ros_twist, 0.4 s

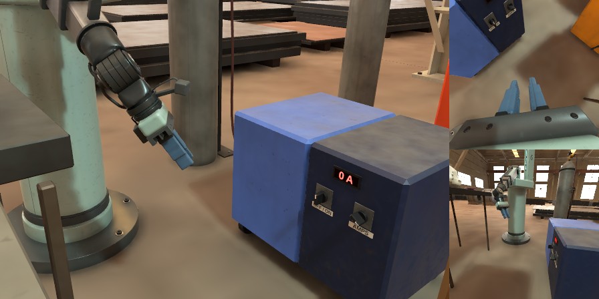R 409 521 505, -11 54 -84, 98 22 1, 22. Camera 1179 704 864, -91 -12 -39, -13 99 2

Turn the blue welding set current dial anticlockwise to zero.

twist: {linear: {x: -0.046, y: 0.216, z: -0.053}, angular: {x: 0.16, y: -0.03, z: 0.36}}
gripper: {position: 0.000}
